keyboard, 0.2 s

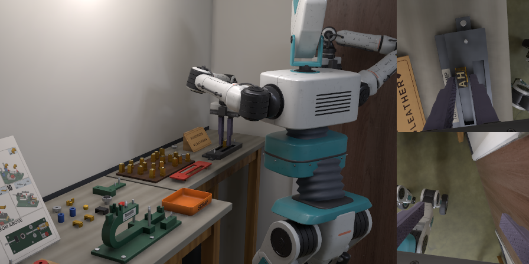R 528 392 2221, 0 100 0, 82 0 57, 128. L 127 596 2230, 0 100 0, 89 0 -46, 24. Base. Camera 632, 1 24 97, 100 -2 0

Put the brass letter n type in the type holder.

L> r8 z5
